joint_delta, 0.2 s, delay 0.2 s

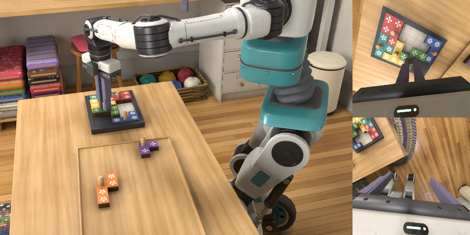R joints 118 33 -89 112 -62 96 -100, 358 -105 291, 0 0 -100, 0 -100 0, 128. L joints 89 45 -102 84 91 -78 -74, 524 278 53, 0 0 -100, -92 39 0, 13. Torso joints 337. Base. Camera -88 1368 767, 27 -80 -53, -95 -32 0

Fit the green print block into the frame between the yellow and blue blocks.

L490498499497494510500487 B500500500
